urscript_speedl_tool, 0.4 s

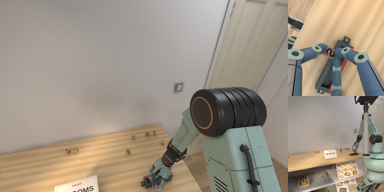R 53 675 299, -42 90 -13, -26 2 97, 15, tips 0 -30 147, 7 2 145, -8 7 146. Base. Camera 1566, 0 45 89, 100 0 0

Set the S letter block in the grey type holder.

speedl(in_tool([-0.008, 0.085, 0.050, 0.00, 0.00, 0.00]), a=5)
rq_move(254)
set_thumb([0.000, 0.000, 0.000])
set_index([0.000, 0.000, 0.000])
set_middle([0.000, 0.000, 0.000])
set_base([0.000, 0.000, 0.000])
